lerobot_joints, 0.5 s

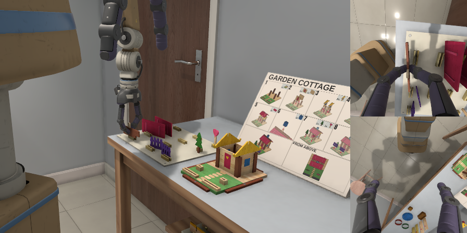R joints 130 -1 -108 93 -69 39 95, 345 -50 386, 0 0 -100, 0 100 0, 126, tips 0 -74 146, 0 74 147. L joints 38 101 -124 106 -5 -8 -33, 9 568 42, 0 0 -100, 46 89 0, 0, tips 0 7 145, 0 -7 147. Torso joints 626. Base. Camera 536 -445 417, -32 91 -28, 94 34 3
{"right_j1.pos": 130.4, "right_j2.pos": -1.2, "right_j3.pos": -108.0, "right_j4.pos": 92.9, "right_j5.pos": -68.8, "right_j6.pos": 39.2, "right_j7.pos": 95.1, "right_grip.pos": 100, "right_thumb_x.pos": 0.0, "right_thumb_y.pos": -74.4, "right_thumb_z.pos": 146.1, "right_index_x.pos": 0.0, "right_index_y.pos": 73.6, "right_index_z.pos": 146.7, "left_j1.pos": 38.4, "left_j2.pos": 100.7, "left_j3.pos": -123.7, "left_j4.pos": 106.1, "left_j5.pos": -4.7, "left_j6.pos": -8.1, "left_j7.pos": -32.9, "left_grip.pos": 0, "left_thumb_x.pos": 0.0, "left_thumb_y.pos": 6.7, "left_thumb_z.pos": 145.5, "left_index_x.pos": 0.0, "left_index_y.pos": -6.9, "left_index_z.pos": 146.6, "t1.pos": 625.9, "forward.pos": 0.0, "left.pos": 0.0, "turn_left.pos": 0.0}

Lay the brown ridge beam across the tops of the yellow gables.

{"right_j1.pos": 130.5, "right_j2.pos": -1.3, "right_j3.pos": -108.0, "right_j4.pos": 92.8, "right_j5.pos": -68.8, "right_j6.pos": 39.3, "right_j7.pos": 95.1, "right_grip.pos": 100, "right_thumb_x.pos": 0.0, "right_thumb_y.pos": -74.4, "right_thumb_z.pos": 146.1, "right_index_x.pos": 0.0, "right_index_y.pos": 73.6, "right_index_z.pos": 146.8, "left_j1.pos": 41.9, "left_j2.pos": 102.2, "left_j3.pos": -99.8, "left_j4.pos": 113.4, "left_j5.pos": -33.0, "left_j6.pos": -10.2, "left_j7.pos": -25.0, "left_grip.pos": 0, "left_thumb_x.pos": 0.0, "left_thumb_y.pos": -19.0, "left_thumb_z.pos": 129.4, "left_index_x.pos": 0.0, "left_index_y.pos": 31.5, "left_index_z.pos": 118.3, "t1.pos": 625.6, "forward.pos": 0.2, "left.pos": -0.1, "turn_left.pos": 0.0}
